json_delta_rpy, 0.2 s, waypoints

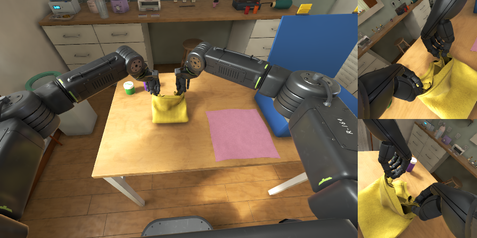R 625 -53 102, -21 8 -97, 93 34 -17, 0, tips 14 38 102, 17 50 106, 4 48 105, -11 44 102, -23 45 91. L 623 57 100, -21 -7 -97, -92 34 17, 0, tips 13 -40 101, 19 -49 105, 3 -47 104, -11 -44 102, -23 -46 92. Base. Camera 130 -6 540, 62 -5 -79, -8 -100 0

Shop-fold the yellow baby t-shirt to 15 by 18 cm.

{"right": {"position": {"x": 19.3, "y": -0.5, "z": -16.9}, "rotation": {"roll": -0.8, "pitch": 0.6, "yaw": 0.2}, "thumb": {"thumb_x": 0.5, "thumb_y": 13.4, "thumb_z": -6.2}, "index": {"index_x": -0.3, "index_y": -12.8, "index_z": -4.9}, "middle": {"middle_x": 0.2, "middle_y": -4.9, "middle_z": -2.1}, "ring": {"ring_x": 0.0, "ring_y": 0.5, "ring_z": 0.0}, "little": {"little_x": -0.1, "little_y": -0.1, "little_z": 0.0}}, "left": {"position": {"x": 19.3, "y": -0.3, "z": -16.9}, "rotation": {"roll": 0.4, "pitch": 0.6, "yaw": 0.1}, "thumb": {"thumb_x": 1.6, "thumb_y": -10.2, "thumb_z": -5.1}, "index": {"index_x": -1.5, "index_y": 9.8, "index_z": -4.0}, "middle": {"middle_x": 0.3, "middle_y": 2.0, "middle_z": -1.2}, "ring": {"ring_x": 0.0, "ring_y": -0.9, "ring_z": 0.0}, "little": {"little_x": 0.1, "little_y": -0.9, "little_z": 0.0}}, "base": {"forward": -0.1, "left": 0.6, "turn_left": 0.0}}
